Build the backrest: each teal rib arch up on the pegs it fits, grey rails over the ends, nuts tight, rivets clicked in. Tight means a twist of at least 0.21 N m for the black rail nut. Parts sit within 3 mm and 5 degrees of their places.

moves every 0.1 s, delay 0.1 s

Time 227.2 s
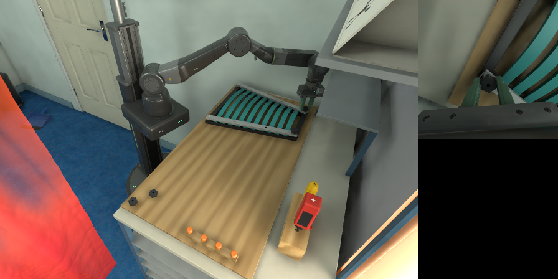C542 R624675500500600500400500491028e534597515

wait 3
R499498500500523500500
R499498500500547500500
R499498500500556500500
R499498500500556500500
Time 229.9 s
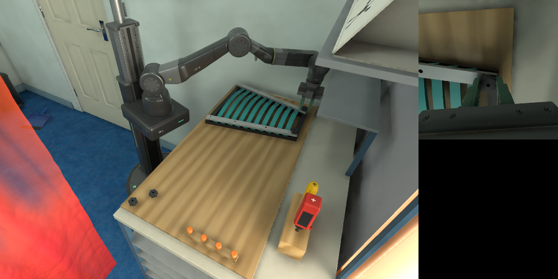C542 R624675500500600500583500445028e534597515

R498498500499532500510
hold
R498498500500502500500
R499499500
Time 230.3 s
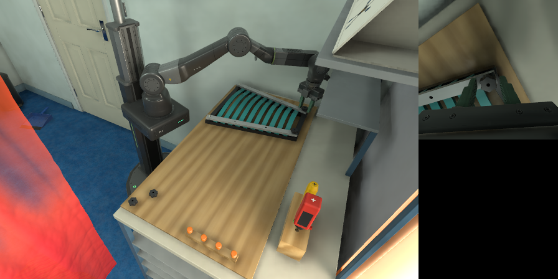C542 R624675500500600500558500418038e534597515

hold
hold
hold
R498499500500477499500
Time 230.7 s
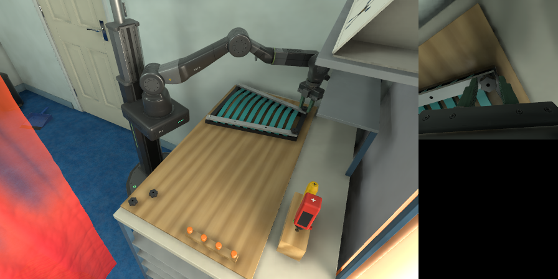C542 R624675500500600500558500418038e534597515

R498499500500453499500
R498499500500444500500
R499499500500444500500
R499499500500444500500
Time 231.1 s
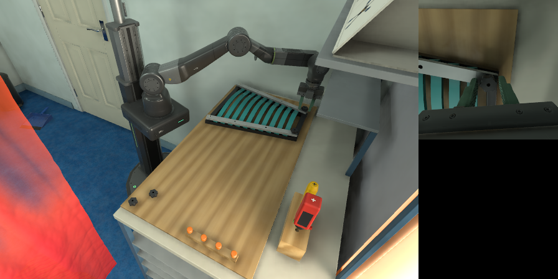C542 R624675500500600500598500480038e534597515

R498498500500444500500
R498498500500443500500
R499499500500443500500
R499499500500444500500
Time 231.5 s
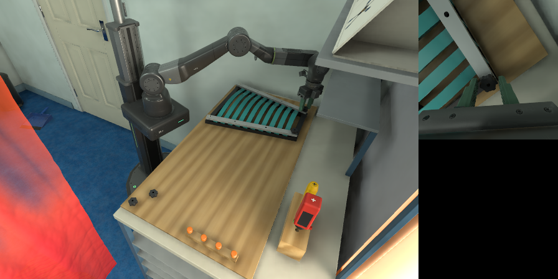C542 R624675500500600500580500560038e534597515

R498499500500444500500
R498499500500444500500
R498499500500444500500
R499499500500443500500
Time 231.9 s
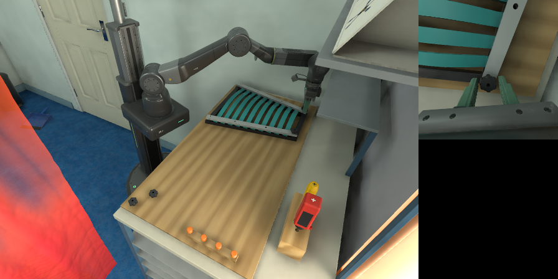C542 R624675500500600500510500599038e534597515

R499498500500443500500
R499499500500444500500
R498499500500444500500
R498499500500444500500
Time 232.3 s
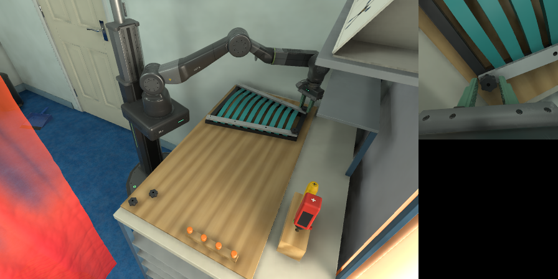C542 R624675500499600500433500574038e534597515

R499498500500444499500
R499499500500444499500
R498499500500447500462
R498499500500466500500
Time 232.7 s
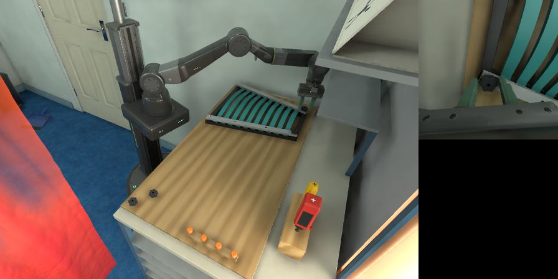C542 R624675500500600500400500501038e534597515

hold
hold
hold
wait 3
R499498500500523500500
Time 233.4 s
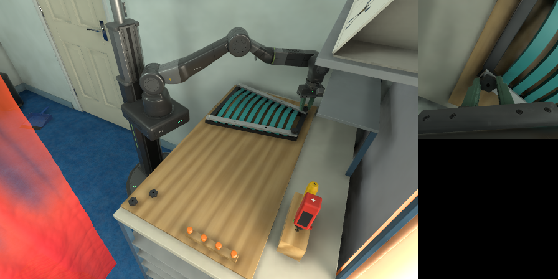C542 R624675500500600500400500491028e534597515

R499498500500546500500
R499498500500556500500
R499498500500556500500
R499498500500556500500
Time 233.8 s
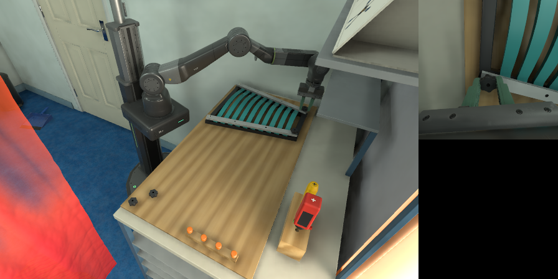C542 R624675500500600500415500553028e534597515

R499498500500557500500
R499498500499557500500
R499498500500556500500
R499498500500556500500
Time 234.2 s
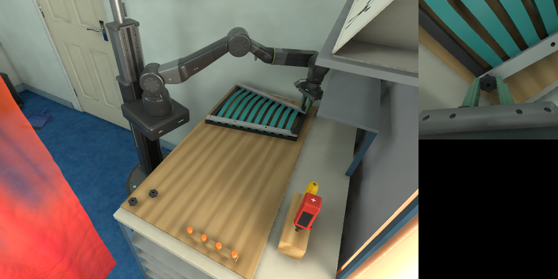C542 R624675500500600500482500598028e534597515

R499498500500556500500
R499498500499557500500
R499498500499557500500
R499498500500556500500
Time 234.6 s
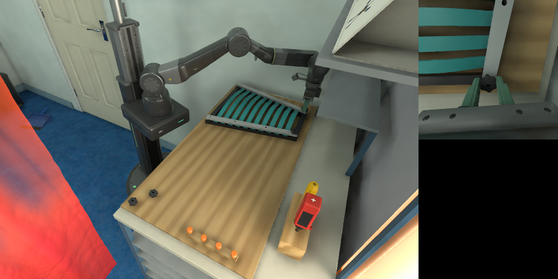C542 R624675500500600500561500579028e534597515

R499498500500556500500
R499498500500556500500
R499498500500557500500
R499498500500557500500
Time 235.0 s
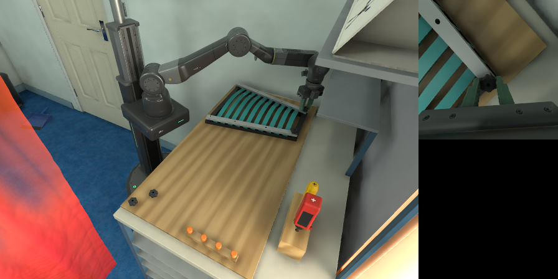C542 R624675500500600500600500508028e534597515

R499498500500556500500
R499498500500556500500
R498498500500553500514
R498498500500533500510
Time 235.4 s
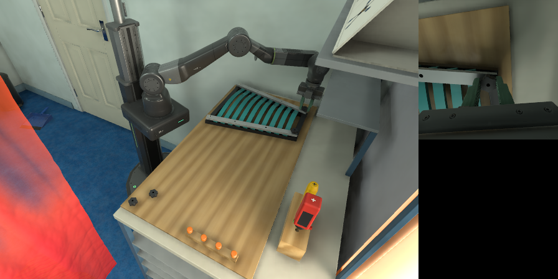C542 R624675500500600500573500431028e534597515

R498498500500512500500
hold
hold
R499499500
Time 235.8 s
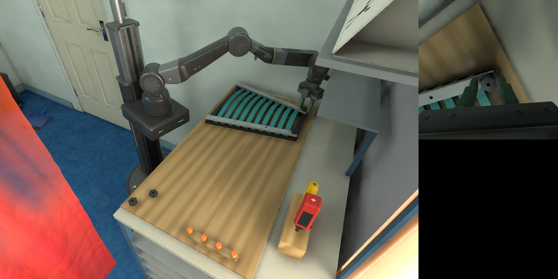C542 R624675500500600500558500418038e534597515

hold
hold
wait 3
R498499500500477500500
R498499500500454500500
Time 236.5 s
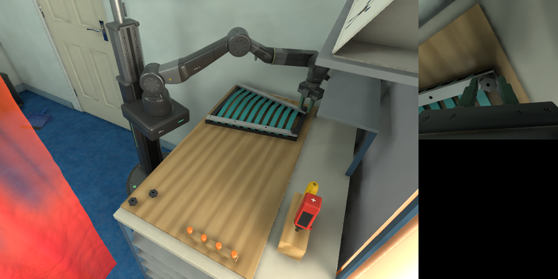C542 R624675500500600500561500421038e534597515

R499499500500444500500
R499498500500444500500
R498499500500444500500
R498499500500444500500
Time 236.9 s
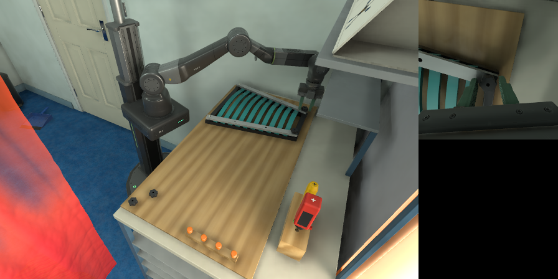C542 R624675500500600500599500490038e534597515

R499499500500443500500
R499499500500443500500
R498499500500444500500
R498498500500448500462
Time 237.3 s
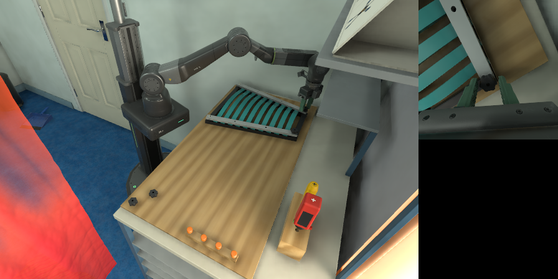C542 R624675500500600500574500568038e534597515

R499498500500467500500
R499499500500488500500
R498499500500498500500
R498499500
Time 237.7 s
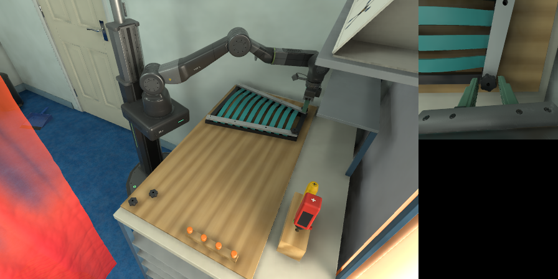C542 R624675500500600500542500591029e534597515

hold
hold
hold
R498499500500512500500
R498499500500523500500
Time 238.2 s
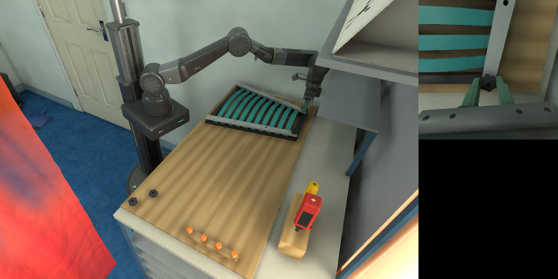C542 R624675500500600500547500588028e534597515

R498499500500527500500
R498499500500526500500
R498499500500525500500
R498499500500525500500
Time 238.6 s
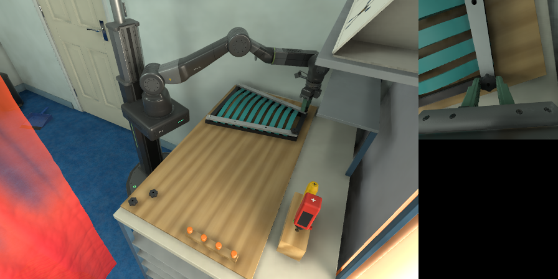C542 R624675500500600500577500564028e534597515

R498499500500526500500
R498499500500526500500
R498499500500525500500
R498499500500524500500
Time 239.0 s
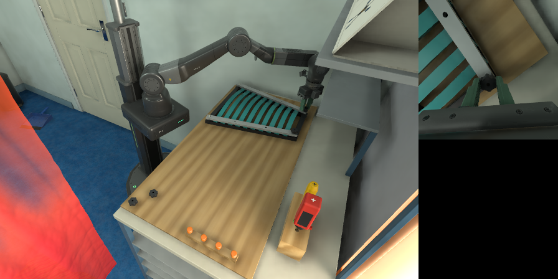C542 R624675500500600500595500532028e534597515

R498499500500516500500
hold
hold
R499499500500501500515
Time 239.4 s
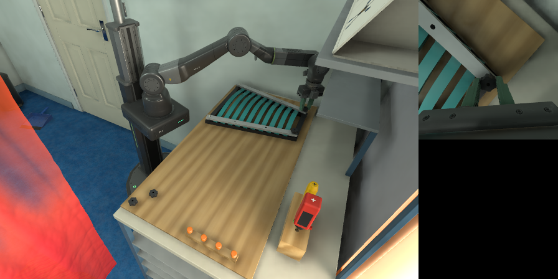C542 R624675500500600500598500519028e534597515

R499499500500501500512
hold
hold
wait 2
R498496500
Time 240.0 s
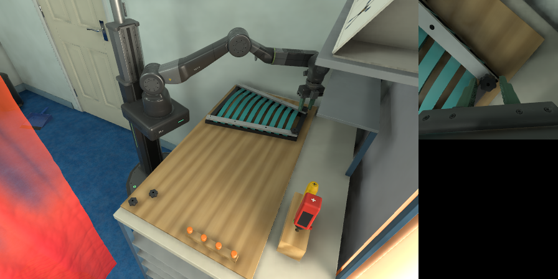C542 R624675500500600500598500518040e534597515

R496485499
R492474496500499500500
R477478484500496500500
R461490473500495500500
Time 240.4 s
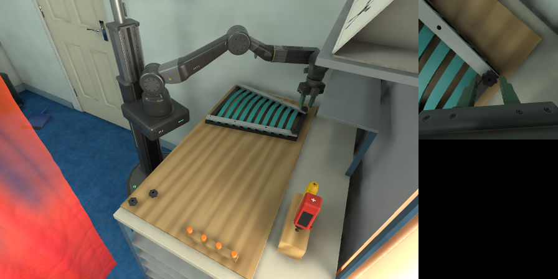C542 R622668498500600500598500519040e530590514

R453496467500495500500
R452498466500495500503
R453499466500494500500
R453499467500494500500
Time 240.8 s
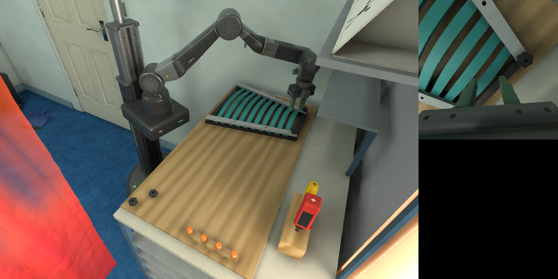C542 R602667485500600500596500527040e518572507

R453499467500495500500
R453499466500495501500
R453499466500495501500
R453499467499495500500
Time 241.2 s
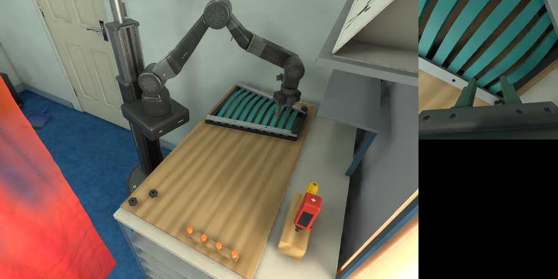C542 R582667470500600500594500535043e507561500

R453498467499495500500
R453498467500495500500
R453499466500495501500
R453500466500495501500
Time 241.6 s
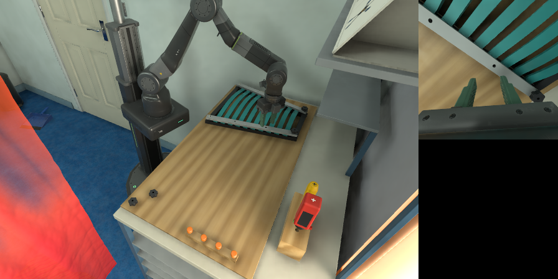C542 R562667456501600500591499542043e496554494

R453499466500495500500
R453499467500495500500
R453499467499494500500
R453499467499494501500
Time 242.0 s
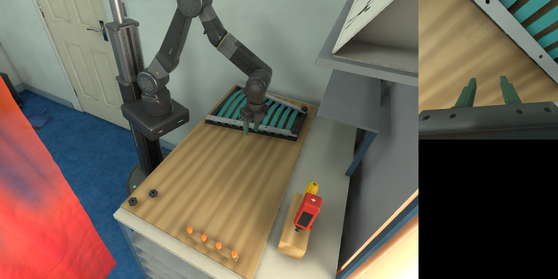C542 R542667442501600501587499549043e486550487

R453499467500495501500
R454499467500495500500
R454499466499495500500
R453499467499495501500
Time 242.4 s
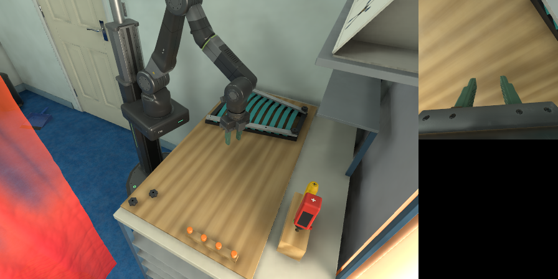C542 R523667427501600500583499556043e477548481

R453500467500495501500
R454500467500495500500
R454499467499495500500
R453499467499495501500
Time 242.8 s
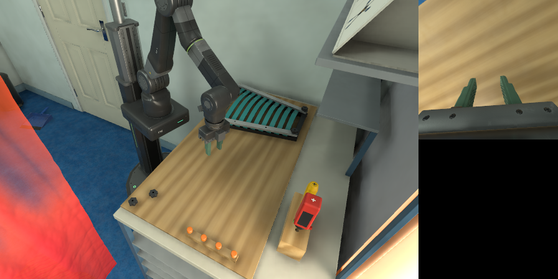C542 R503667413501600500578499562043e469547474

R453499467500495501500
R454500467500495500500
R454499467499495500500
R454499468499495501500
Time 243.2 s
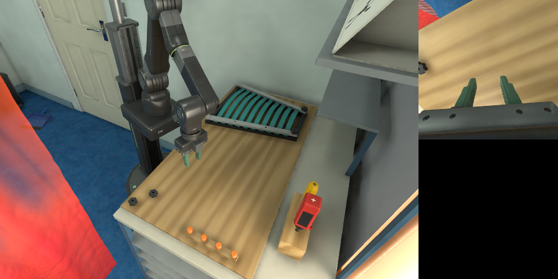C542 R483667399501600501573499568043e462549465

R454499467500495501500
R455500468500495500500
R458500470499495500500
R462499474499495501500
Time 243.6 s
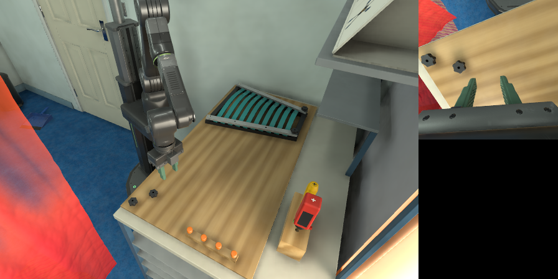C542 R463667385501600501568499574043e454552456

R473502482
R485505490500499500500
R494504497500499500500
hold
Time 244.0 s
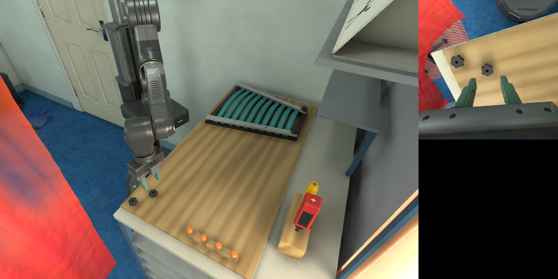C542 R453669377500600501565499576043e451555451

R500499502
hold
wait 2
R501499502
R501499503
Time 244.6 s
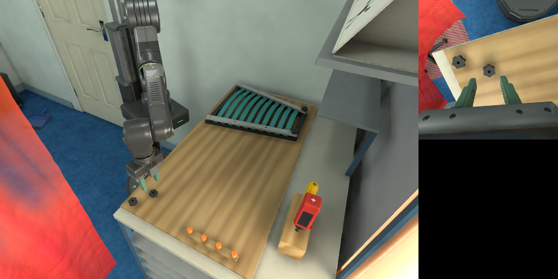C542 R453669377500600500564500577043e451555452

R501499503
hold
hold
R500512502
